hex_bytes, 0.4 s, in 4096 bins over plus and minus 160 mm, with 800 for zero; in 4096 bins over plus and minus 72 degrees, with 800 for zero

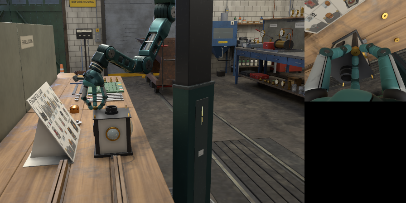R -258 331 1312, 0 100 0, 76 0 65, 25, tips 0 -20 152, 18 10 152, -19 11 152. Base. Camera 517, 0 23 97, 100 1 0

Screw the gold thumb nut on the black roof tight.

8007F97FB7F7807AE4F6380085D7CF7867BA7C287D7B97C4800800800
